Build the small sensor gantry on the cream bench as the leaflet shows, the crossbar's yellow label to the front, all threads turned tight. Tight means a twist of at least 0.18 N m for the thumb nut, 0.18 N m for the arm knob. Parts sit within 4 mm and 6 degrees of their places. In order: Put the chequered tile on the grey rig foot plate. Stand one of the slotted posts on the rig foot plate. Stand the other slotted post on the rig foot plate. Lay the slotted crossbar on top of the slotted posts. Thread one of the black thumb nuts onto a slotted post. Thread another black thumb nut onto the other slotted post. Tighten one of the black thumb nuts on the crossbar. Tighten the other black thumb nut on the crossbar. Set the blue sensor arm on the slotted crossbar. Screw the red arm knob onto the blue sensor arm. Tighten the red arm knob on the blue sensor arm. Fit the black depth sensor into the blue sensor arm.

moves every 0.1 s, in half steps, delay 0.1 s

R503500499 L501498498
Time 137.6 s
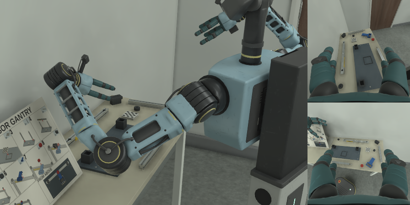C524 R552629696420558514521504598111t519434631i519566631m481566631r481434631e651646709 L457663637539546580587511452112t519566631i519434631m481434631r481566631e480677545

R503494499 L501494498
R503484499e500484500 L503484499e499484502
R501468498e500468500 L503468499e500468500
R502450497e501450498 L503450499e499452502
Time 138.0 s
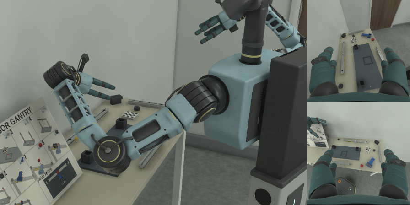C524 R552627696420558514521504598111t519434631i519566631m481566631r481434631e651644709 L457661637539546580587511452112t519566631i519434631m481434631r481566631e480675545

R502436497e509428496 L501436498e498442503
R503432499e507426495 L501432498e498440503
R503434499e506430497 L501434498e498440503
R501438498e503436499 L503438499e499442502
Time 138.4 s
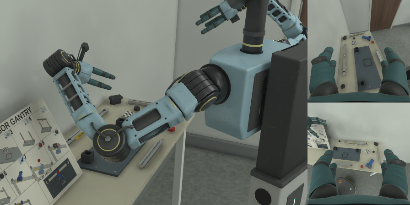C524 R553618696420558514521504598111t519434631i519566631m481566631r481434631e652635709 L457652637539546580587511452112t519566631i519434631m481434631r481566631e480668545

R501442498e500444500 L503442499e500444500
R501446498e499446502 L503444499e500444500
R501446498e497448501 L501446498e500446500
R503446499e499448502 L501448498e500448500
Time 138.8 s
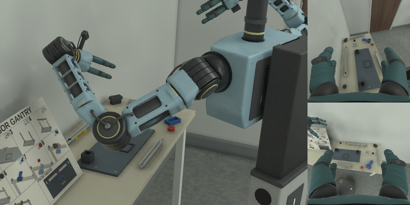C524 R552608696420558514521504598111t519434631i519566631m481566631r481434631e652625708 L457643637539546580587511452112t519566631i519434631m481434631r481566631e480658545

R503452499e496456503 L501452498e502450501
R503462499e491474504 L501464498e505456498
L504478497
hold
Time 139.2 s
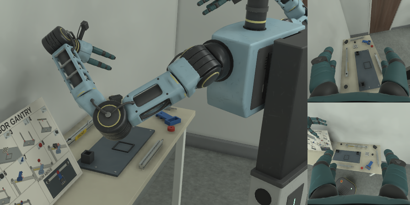C524 R552601696420558514521504598111t519434631i519566631m481566631r481434631e651618709 L457636637539546580587511452112t519566631i519434631m481434631r481566631e480650545

L503496499
hold
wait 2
B501499501
B505494506
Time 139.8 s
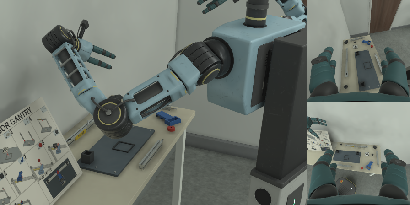C524 R552601696420558514521504598111t519434631i519566631m481566631r481434631e651618709 L457635637539546580587511452112t519566631i519434631m481434631r481566631e481648545

R503500499 B513485516
B522476526
B529469534
B535463540
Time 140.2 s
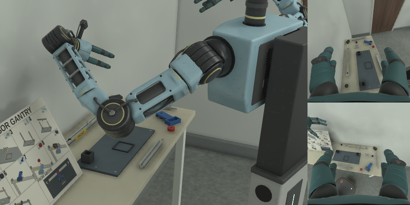C524 R548600700419558511516504599111t519434631i519566631m481566631r481434631e645618720 L455635638535545582589512456112t519566631i519434631m481434631r481566631e483648548

B540458545
B543455549
B544454550
B543455549
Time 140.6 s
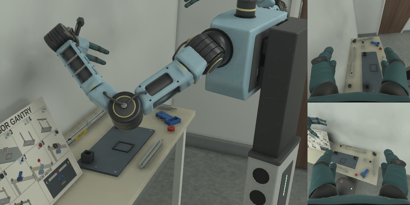C524 R530601722419558498501504600111t519434631i519566631m481566631r481434631e621618759 L448635646522546586595511470112t519566631i519434631m481434631r481566631e490648562

B541458546
B536462542
B530468536
B524475528
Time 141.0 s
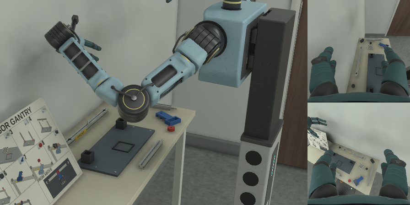C524 R512601739420558487487505599111t519434631i519566631m481566631r481434631e598618785 L441635652510546588598511483112t519566631i519434631m481434631r481566631e494648572

B516483519
B507492509
hold
hold
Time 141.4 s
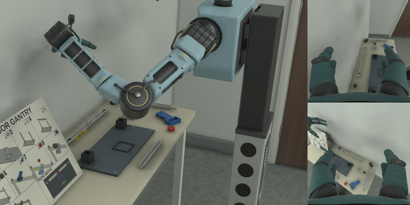C524 R505601743421558483482505598111t519434631i519566631m481566631r481434631e591618792 L438635653506546589599511488112t519566631i519434631m481434631r481566631e495648575

hold
hold
hold
hold
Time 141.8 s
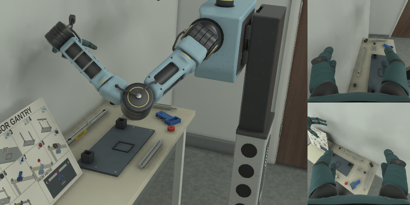C524 R505601742421558483482504598111t519434631i519566631m481566631r481434631e591618791 L439635652506546589599511488112t519566631i519434631m481434631r481566631e495648575

hold
hold
hold
hold
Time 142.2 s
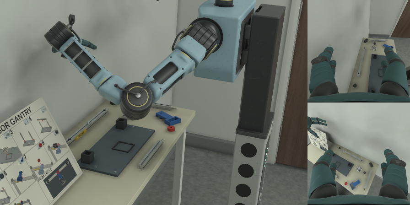C524 R505601742421558483482504598111t519434631i519566631m481566631r481434631e591618792 L438635652506546589599511488112t519566631i519434631m481434631r481566631e495648575

hold
R486518501500490500500t500508500i500492500m500492500r500508500
R468540500502478501500t500512500i500488500m500488500r500512500
R448574503502464501500t500511500i500489500m500489500r500511500
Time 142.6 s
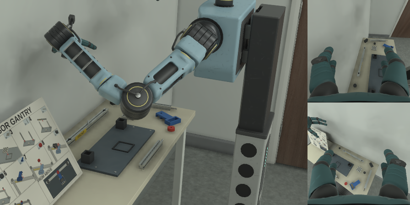C524 R505601742421558482481504598111t519436631i519564631m481564631r481436631e591619792 L438635652506546589599511488112t519566631i519434631m481434631r481566631e495648575

R438604509502452501500t500511499i500489499m500489499r500511499
R439632514502444501500t500511500i500489500m500489500r500511500
R448650519501440503500t500506500i500494500m500494500r500506500
R461662522503440504500t500510500i500485500m500485500r500515500
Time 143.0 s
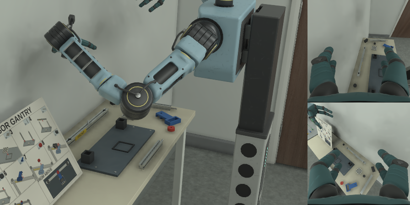C524 R494619743429559461454503589079t519453631i519548631m481548631r481452631e586640787 L438635652506546589599511488112t519566631i519434631m481434631r481566631e495648575

R472670521503444504500t500503500i500496500m500496500r500504500
R483672518503448504500t500509500i500488500m500488500r500512500
R491674516503452504500t500499500i500502500m500502500r500498500
R498672512503456502500t500498500
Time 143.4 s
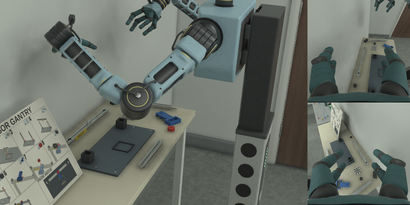C524 R489646746444557441428502570062t519461631i519539632m481539632r481461632e587653779 L438635652506546589599511488112t519566631i519434631m481434631r481566631e495648575

R501672507502460501500
R504672500502464501500
R505672491502468501500
R503672481503474502500
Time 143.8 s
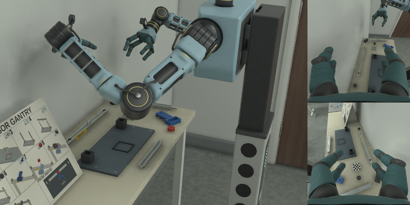C524 R489674747458557429415501552069t519457631i519542632m481542632r481458632e586660774 L438635652506546589599511488112t519566631i519434631m481434631r481566631e495648575

R500668475503478502500
R496662466502484501500
R493652459503488499500
R491628458
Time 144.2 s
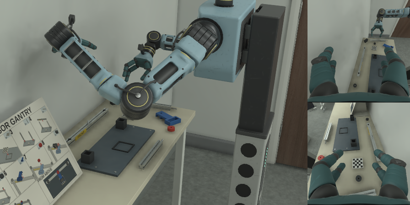C524 R489699744466556425409500542069t519457631i519543632m481543632r481457631e583665769 L438635652506546589599511488112t519566631i519434631m481434631r481566631e495648575

R489598462
R494562474
hold
hold
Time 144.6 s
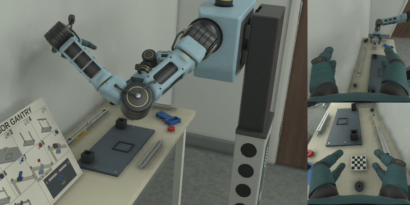C524 R487717738468557424408500539069t519457631i519543632m481543632r481457631e578670763 L438635652506546589599511488112t519566631i519434631m481434631r481566631e495648575

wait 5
R503498499
hold
hold
R499512493
